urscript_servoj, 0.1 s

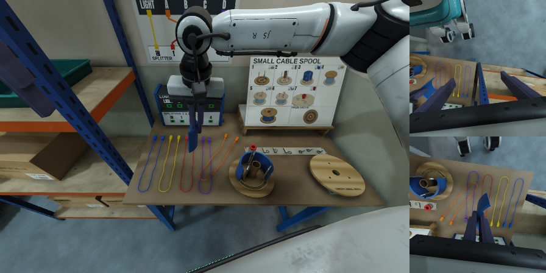R joints 112 27 -99 97 -76 86 -93, 471 -88 217, 11 1 -99, 31 95 4, 7. L joints 153 41 -120 96 -45 102 -133, 380 230 404, 0 0 -100, 0 100 0, 128. Torso joints 369. Base. Camera 147 -22 519, 67 -19 -72, -28 -96 0
servoj([1.9478, 0.4663, -1.7307, 1.6986, -1.3349, 1.4982, -1.6186]) # right
rq_move(241) # right
servoj([2.6651, 0.7200, -2.0946, 1.6685, -0.7827, 1.7834, -2.3246]) # left
rq_move(0) # left
set_torso([0.369])
set_base([0.000, 0.000, 0.0000])

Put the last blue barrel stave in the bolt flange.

servoj([2.0102, 0.5553, -1.7831, 1.8353, -1.2812, 1.5325, -1.2460]) # right
rq_move(255) # right
servoj([2.6651, 0.7215, -2.0953, 1.6729, -0.7845, 1.7808, -2.3231]) # left
set_torso([0.370])
set_base([0.000, 0.000, 0.0003])
